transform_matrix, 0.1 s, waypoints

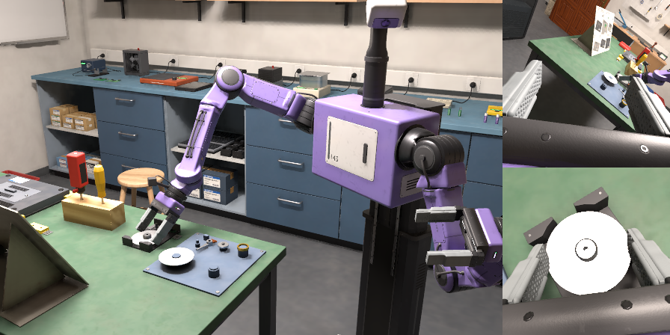R 640 -291 18, 70 6 -71, 8 -100 0, 87. L 368 456 257, 78 -62 -7, -56 -75 36, 94. Base. Camera 1106 973 698, -52 -79 -34, -84 55 0
right matrix: 0.710 0.084 0.699 0.640 0.063 -0.996 0.057 -0.291 0.701 0.003 -0.713 0.018; gripper: 0.087
left matrix: 0.277 -0.560 0.781 0.368 0.244 -0.745 -0.620 0.456 0.930 0.362 -0.070 0.257; gripper: 0.094
base: 0.000 0.000 0.000

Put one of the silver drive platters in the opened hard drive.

right matrix: 0.711 0.085 0.698 0.640 0.063 -0.996 0.057 -0.290 0.701 0.003 -0.713 0.019; gripper: 0.081
left matrix: 0.277 -0.560 0.781 0.367 0.244 -0.745 -0.620 0.456 0.930 0.362 -0.070 0.257
base: 0.000 0.000 0.001
